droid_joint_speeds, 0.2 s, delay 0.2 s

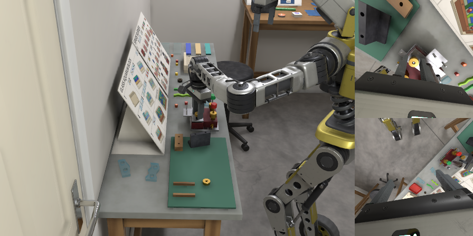R joints 132 7 -91 84 -49 98 -101, 339 36 363, 0 0 -100, 0 100 0, 110. L joints 72 71 -75 104 84 -89 -83, 413 361 73, 0 0 -100, 91 -42 0, 31. Torso joints 417. Camera -366 1484 889, 53 -67 -52, -78 -62 1

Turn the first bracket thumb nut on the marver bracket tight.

[-0.01, 0.01, -0.01, 0.02, -0.01, -0.02, 0.01, 0.00, 0.01, 0.01, -0.02, 0.01, -0.01, 0.03, 2.02, 0.72, 0.007]
